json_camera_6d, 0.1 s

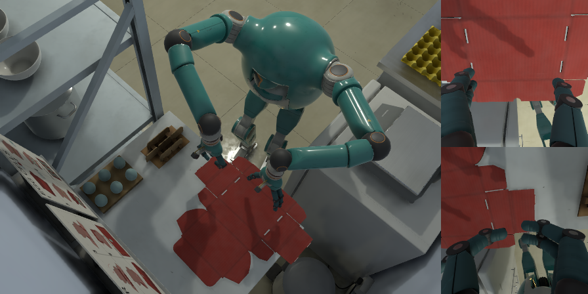R -27 51 1394, 3 52 85, -67 -62 41, 21, tips 0 -20 129, 12 18 130, -12 18 130. L 159 165 1387, -14 53 84, -66 -68 32, 126, tips 0 75 146, 12 -74 147, -12 -73 147. Base. Camera 1376, 4 -45 -89
{"right": {"position": [-0.027, 0.051, 1.394], "rotation": [-0.745, 0.581, -0.327, -0.666, -0.624, 0.409], "gripper": 0.021, "thumb": [0.000, -0.020, 0.129], "index": [0.012, 0.018, 0.130], "middle": [-0.012, 0.018, 0.130]}, "left": {"position": [0.159, 0.165, 1.387], "rotation": [-0.738, 0.510, -0.442, -0.661, -0.678, 0.321], "gripper": 0.126, "thumb": [0.000, 0.075, 0.146], "index": [0.012, -0.074, 0.147], "middle": [-0.012, -0.073, 0.147]}, "base": [0.000, 0.000, 0.000]}

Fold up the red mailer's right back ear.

{"right": {"position": [-0.048, 0.068, 1.405], "rotation": [-0.738, 0.585, -0.337, -0.675, -0.617, 0.405], "gripper": 0.020, "thumb": [0.000, -0.020, 0.129], "index": [0.012, 0.018, 0.130], "middle": [-0.012, 0.018, 0.130]}, "left": {"position": [0.148, 0.163, 1.381], "rotation": [-0.736, 0.509, -0.446, -0.662, -0.679, 0.318], "gripper": 0.126, "thumb": [0.000, 0.074, 0.146], "index": [0.012, -0.074, 0.147], "middle": [-0.012, -0.074, 0.147]}, "base": [0.000, 0.000, 0.000]}
